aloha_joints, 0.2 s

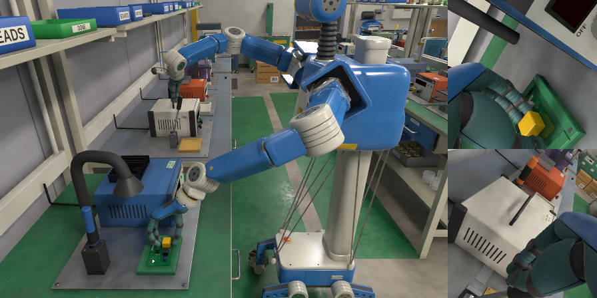R joints 103 45 -97 76 -97 102 -40, 661 -203 240, 14 0 -99, 0 -100 0, 0, tips 15 41 124, 22 51 126, 4 49 125. L joints 57 87 -84 97 44 -34 52, 586 488 32, 4 26 -97, -100 0 -4, 29, tips 15 -24 125, 21 -68 125, 4 -69 125. Torso joints 588. Base. Camera 396 1168 655, 3 -90 -44, -100 -2 -2
[0.990, 1.523, -1.467, 1.686, 0.768, -0.594, 0.904, 0.30, 0.015, -0.024, 0.125, 0.021, -0.068, 0.125, 0.004, -0.069, 0.125, 1.795, 0.779, -1.684, 1.329, -1.699, 1.787, -0.701, 0.00, 0.015, 0.041, 0.124, 0.022, 0.051, 0.126, 0.004, 0.049, 0.125, 0.588, 0.000, 0.000, 0.000]

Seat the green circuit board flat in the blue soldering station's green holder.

[0.991, 1.522, -1.467, 1.685, 0.769, -0.594, 0.903, 0.35, 0.015, -0.022, 0.125, 0.021, -0.072, 0.125, 0.004, -0.071, 0.125, 1.795, 0.779, -1.684, 1.328, -1.699, 1.787, -0.701, 0.00, 0.015, 0.044, 0.123, 0.021, 0.048, 0.125, 0.004, 0.049, 0.125, 0.588, 0.000, 0.000, 0.000]
